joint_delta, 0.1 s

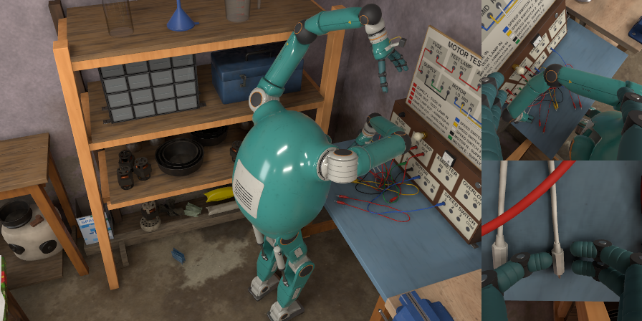R joints 92 21 -90 67 100 -62 -117, 491 67 1, -6 22 -98, -100 3 6, 19, tips 0 -19 129, 12 17 130, -12 18 131. L joints 159 31 -75 65 -46 85 -79, 283 -174 612, 26 -46 -85, -93 -34 -11, 126, tips 0 75 145, 12 -74 147, -12 -74 147. Torso joints 476. Base. Camera -855 -965 1350, 41 63 -66, 84 -54 0

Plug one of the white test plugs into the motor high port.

R497505499506498502501501t500499500i500501501m500500500 L501499500499500501500500 B500500500
